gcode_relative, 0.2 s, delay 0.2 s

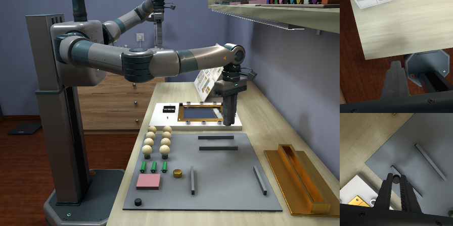R 720 -383 81, 0 0 -100, -77 -63 0, 17. L 403 339 302, 0 0 -100, 0 -100 0, 0. Base. Camera 557 -1406 512, -6 93 -36, 100 5 -3

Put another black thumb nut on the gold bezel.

T1 G91 G1 X5.5 Y42.6 Z-2.1 A-0.1 B-0.1 C20.5 S9.0
T2 G91 G1 X0.0 Y0.5 Z-0.1 A0.0 B0.0 C0.0 S0.2
